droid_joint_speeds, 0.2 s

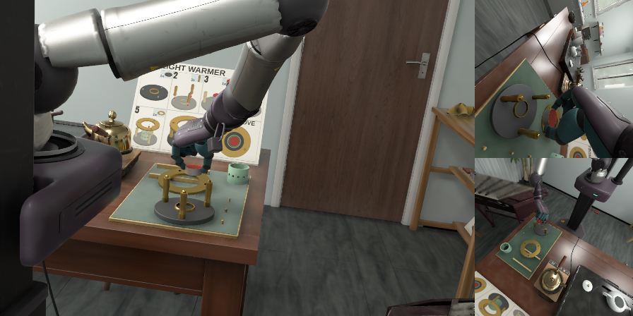R joints 72 69 59 102 -13 29 -125, 538 -114 901, 51 -3 -86, 6 100 0, 20, tips 15 23 124, 15 71 125, 6 45 62, -10 42 56, -22 41 51. Torso joints 737. Camera -585 -377 1271, 95 14 -28, 18 -98 11

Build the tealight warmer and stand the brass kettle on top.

[0.04, 0.06, 0.03, 0.01, -0.08, 0.20, -0.17, 0.95, 0.000, 0.000, 0.000, 0.000, 0.000, 0.000, 0.000, 0.000, 0.000, 0.000, 0.000, 0.000, 0.000, 0.000, 0.000, 0.000]
